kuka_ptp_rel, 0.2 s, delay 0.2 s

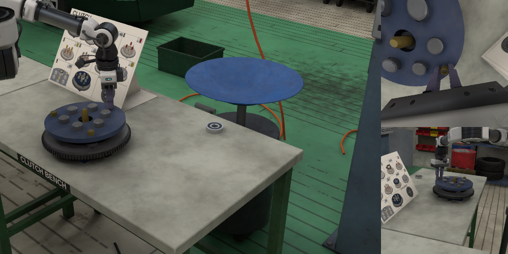R joints -82 100 104 125 -90 -73 164, 605 146 109, 0 0 -100, 43 90 0, 20. Torso joints 642. Base. Camera -33 -1186 820, 51 71 -48, 82 -58 1

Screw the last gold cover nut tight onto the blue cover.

PTP_REL {A1 0.04, A2 -0.03, A3 0.03, A4 -0.05, A5 0.01, A6 0.00, A7 0.01}
GRIP(27.2)
